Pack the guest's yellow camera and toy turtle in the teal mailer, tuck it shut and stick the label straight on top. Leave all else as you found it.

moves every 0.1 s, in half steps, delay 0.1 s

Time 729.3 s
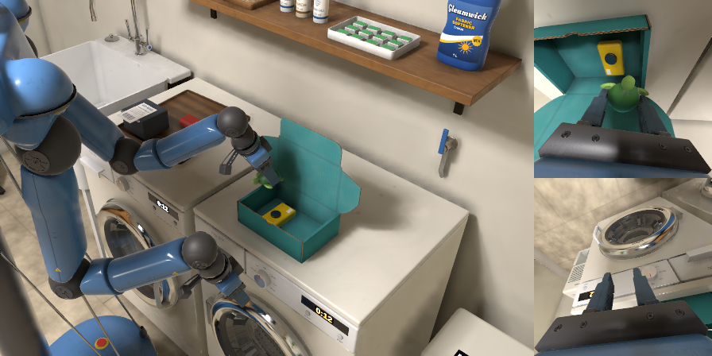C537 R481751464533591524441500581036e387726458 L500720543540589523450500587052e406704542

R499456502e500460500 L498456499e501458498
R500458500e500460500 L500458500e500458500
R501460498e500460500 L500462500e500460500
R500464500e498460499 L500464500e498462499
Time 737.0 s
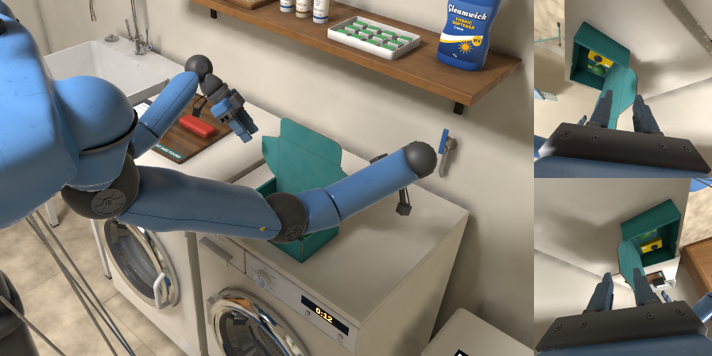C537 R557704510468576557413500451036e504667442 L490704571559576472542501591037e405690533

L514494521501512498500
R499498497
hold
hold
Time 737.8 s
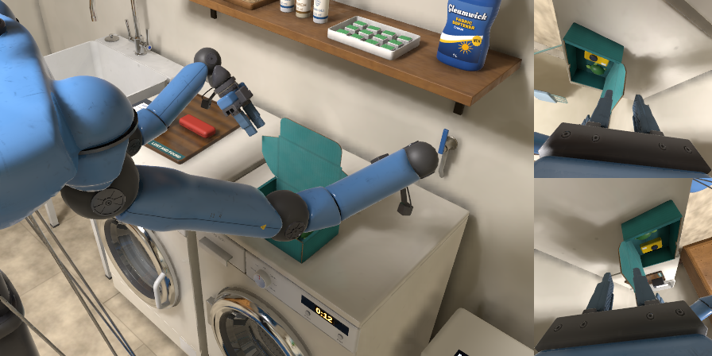C537 R557704510468576557413500451036e504667442 L492704574558575470546500589037e407686536

L498498499
hold
hold
R491522513 L517522488
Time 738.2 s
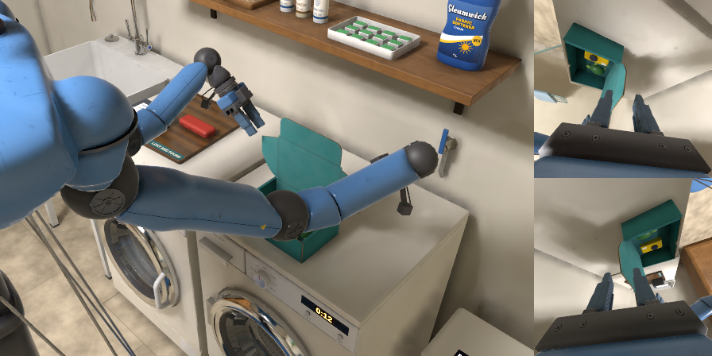C537 R557704510468576557413500451036e504667442 L492704574558575470546500589037e407686536

R485542526500500500494 L534542477500500500494
R484544528 L534544477
R486534522500500500494 L526534484501500498494
R487522513500500500494 L513522487501500498494
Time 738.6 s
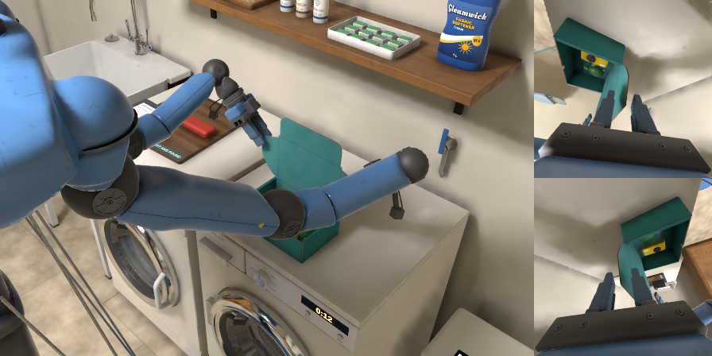C537 R554712515468576557413500451030e502668444 L498711570558575469546500589031e408687534

R489510504 L504512488
R490502497501500498494 L496502491500500500494
R490498493501500498494 L493498492500500500494
R488500492 L494498490
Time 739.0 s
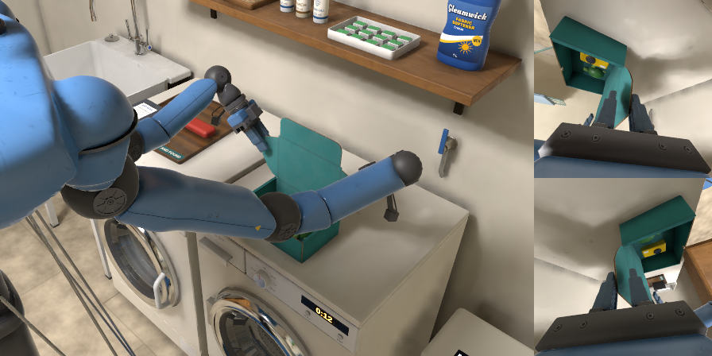C537 R552714515468576557413500451018e500671444 L499714567558575470547500588025e408689532

R488500492500502500494 L493500487500496500500
R489500495500516500500 L493500487500484500494
R488500494500532500495 L493500487500470500494
R484498492502538501500 L495498484500462500494
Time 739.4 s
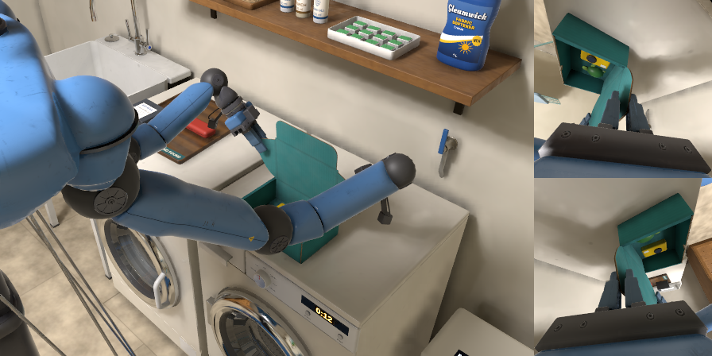C537 R550714514476576560407500462007e494680441 L497714565562575477535500594013e404693527

R485498495502538501497 L496498482498462499495
R485498499500538500500 L499498484498462499500
R484500501500538500500 L501500485500462500497
R483500503500538500500 L501500485500462500500
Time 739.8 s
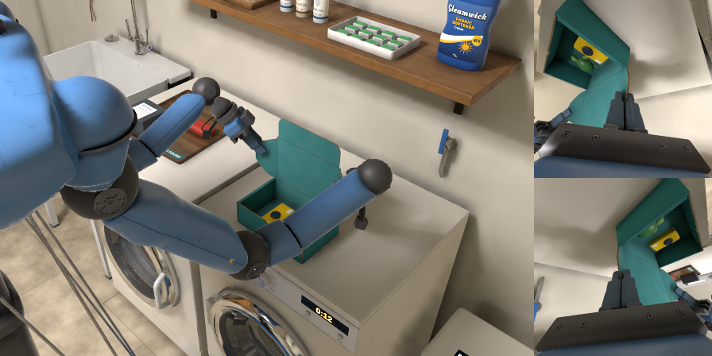C537 R547714513492576565401501487006e486689437 L496714562565575493510500599007e400698521

R485500504500538500500 L502498483500462500500
R485500504500538500500 L504498484501462498500
R483498503500538500500 L504498484501462498500
R484498505500538500500 L505498485500462500500
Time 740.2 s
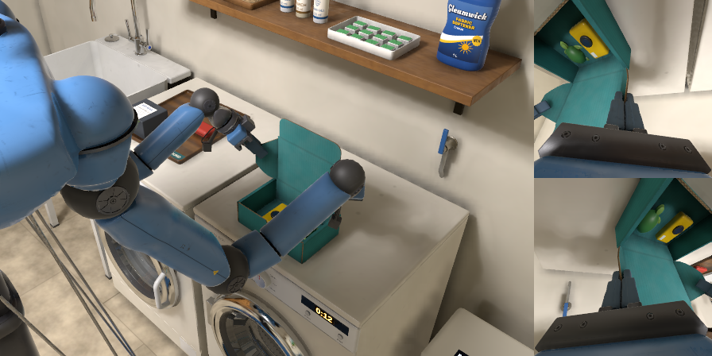C537 R543714513513576564402500520006e473698434 L497714559564575515477500597006e397702511

R486500506502538501500 L507498486500462500500
R486500506503538499500 L507500486502462496500
R484502505504536497500 L506500483503462495500
R482502504507536495500 L503500481505464494500
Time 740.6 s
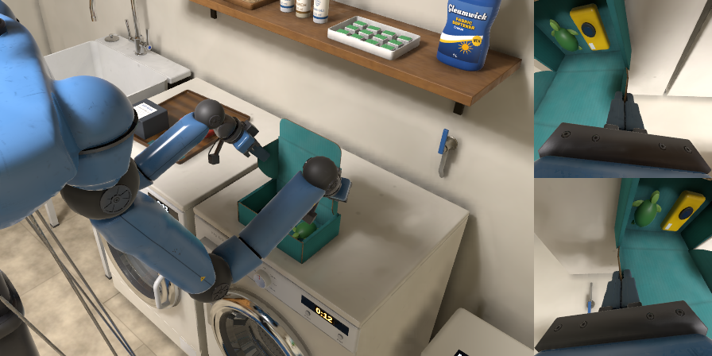C537 R540714514532575559412500547006e464702433 L498714556558574533450500587006e397703506

R481504502511534492500 L501502480507466490500
R479508498514530489500 L499506479512468486500
R478510495516528486500 L497510479515472483500
R479514494522524484500 L494512477517478479500
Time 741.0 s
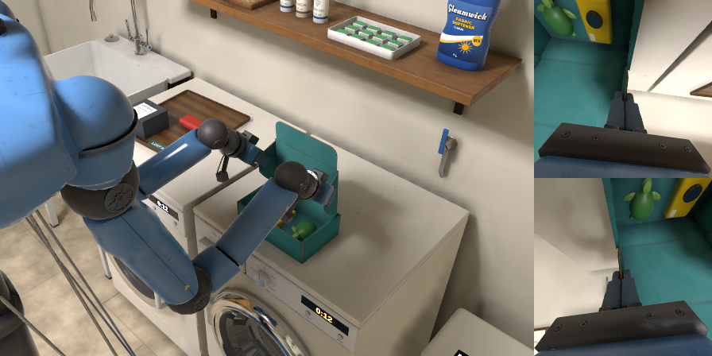C537 R536715513551565556426501567006e453706428 L497716552555565553431500572006e393706499

R479518492525518481500 L491516478519482476500
R481522488526512480500 L488520480522488475500
R482524487525506477517 L487522482524494474500
R484526487523500476500 L488524485525500477500
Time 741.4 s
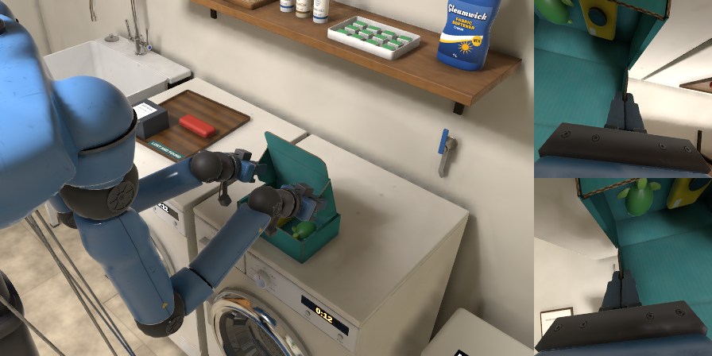C537 R533719511564547560433498574006e444709420 L495719548558547566424503565006e386708495

R488526489520496479500 L488524487523504480500
R495518493512496486500 L495516493513504488500
R498508499
R499502502500500500500
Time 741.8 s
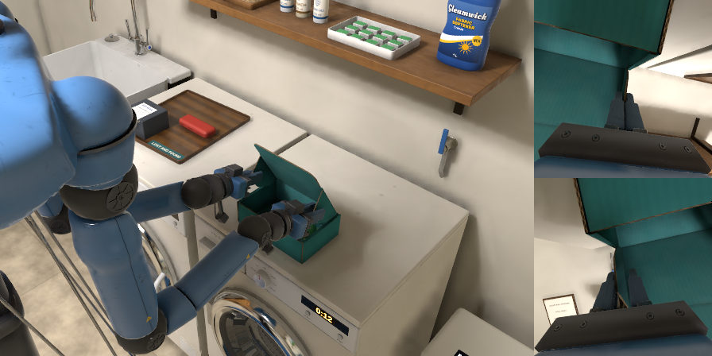C537 R530722509569531566431498573023e436711411 L493722545565530570426503567006e376710493

hold
R502500501
hold
hold
R473486469489492495500
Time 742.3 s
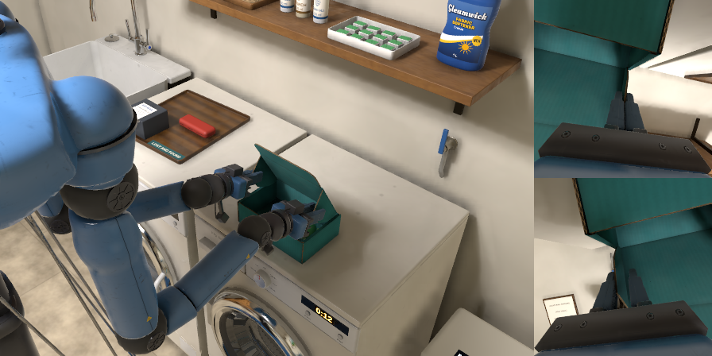C537 R530723509569531566431498573023e436711411 L493722546565530570426503567006e376710493

R449472441478484491503
R450464448474480489500
R466460469473478486506
R477458484471476487500 L500502500
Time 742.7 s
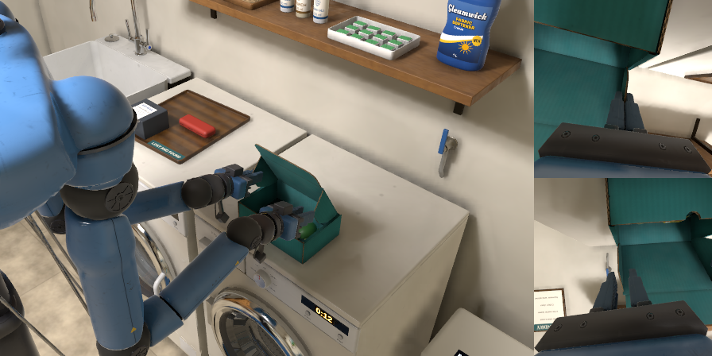C537 R521716499563537568424513563023e430710404 L493722545565531570426503567006e376710493

R483458489471478487504 L500504500502500501500
R483458489472478488500 L496510498507500495500
R480458490472478488504 L493516496514502489500
R480458495472478488500 L494520495518502487500
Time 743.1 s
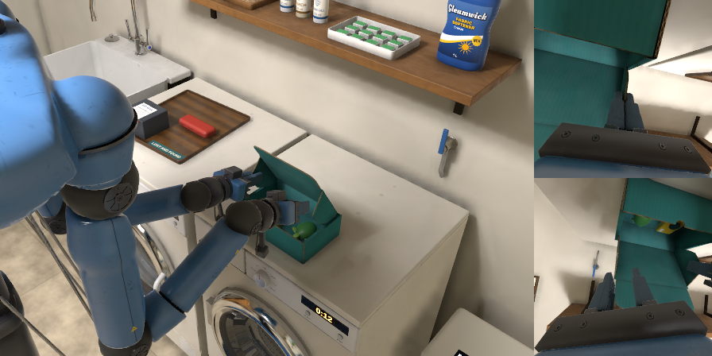C537 R517707496555547569416533544036e430711405 L492723545565526571426503567006e375710493

R481460502472478488503 L494522495517500484500
R482466509472478488500 L496522496516502486500
R482468518473480486504 L497520496515502488500
R479470528473478486500 L498514499510502494500
